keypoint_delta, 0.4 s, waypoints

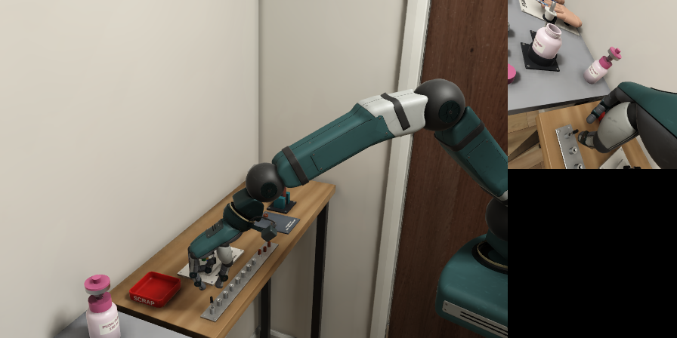R -89 586 808, 0 100 0, -99 0 -16, 8, tips 15 31 124, 16 63 125, 6 44 74. Camera 661, 0 39 92, 100 0 0

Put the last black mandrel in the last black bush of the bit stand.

R500532498500500499500500499t500501500i500500500m500500500
